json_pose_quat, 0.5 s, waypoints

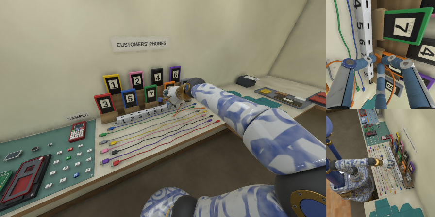R 492 -151 110, 81 -2 -58, 51 -47 72, 10, tips 0 -20 146, 10 4 144, -7 4 145. Base. Head -26 35. Camera 19 112 415, 74 -36 -57, -44 -90 0
{"arm": {"position": [0.492, -0.151, 0.110], "rotation": [0.242, 0.764, 0.454, 0.390], "gripper": 0.010, "thumb": [0.000, -0.020, 0.146], "index": [0.010, 0.004, 0.144], "middle": [-0.007, 0.004, 0.145]}, "base": [0.000, 0.000, 0.000], "head": [-0.456, 0.607]}

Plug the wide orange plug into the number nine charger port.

{"arm": {"position": [0.524, -0.260, 0.089], "rotation": [0.385, 0.605, 0.589, 0.373], "gripper": 0.000, "thumb": [0.000, -0.005, 0.140], "index": [-0.004, -0.002, 0.136], "middle": [0.009, -0.005, 0.134]}}
